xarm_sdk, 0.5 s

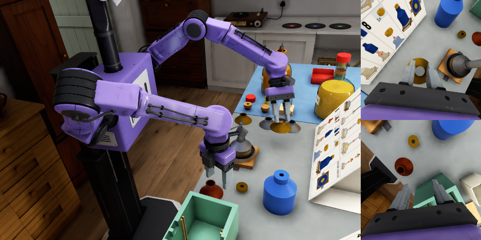R 464 -230 149, 0 0 -100, 84 -54 0, 57. L 641 131 135, 18 -51 -84, -95 -31 -1, 30. Base. Camera 594 -819 768, -30 78 -55, 95 29 -11
right.set_servo_cartesian([463.9, -230.1, 149.1, -179.8, -0.1, 57.6])
right.set_gripper_position(519)
left.set_servo_cartesian([641.0, 130.6, 135.3, -179.4, -32.9, -72.1])
left.set_gripper_position(274)
base.move(0.0, 0.0, 0.0)

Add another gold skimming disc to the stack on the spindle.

right.set_servo_cartesian([464.1, -230.0, 149.4, -179.9, -0.1, 57.6])
left.set_servo_cartesian([554.5, 69.6, 234.9, -180.1, -32.8, -96.9])
left.set_gripper_position(0)
base.move(0.1, 0.0, 0.0)
